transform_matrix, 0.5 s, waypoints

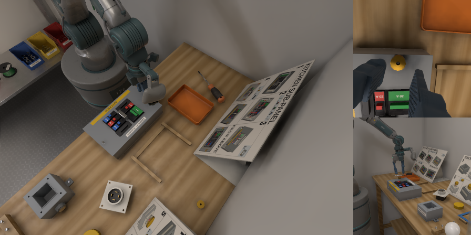R 441 -34 125, 10 -1 -100, 97 -21 10, 37. Base. Camera 781 -261 713, -30 34 -89, 76 65 -1
matrix: 0.214 0.972 0.098 0.441 0.977 -0.214 -0.008 -0.034 0.013 0.097 -0.995 0.125; gripper: 0.037
base: 0.000 0.000 0.000

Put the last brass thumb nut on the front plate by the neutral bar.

matrix: -0.716 0.698 0.007 0.487 0.694 0.711 0.109 -0.060 0.072 0.083 -0.994 0.129
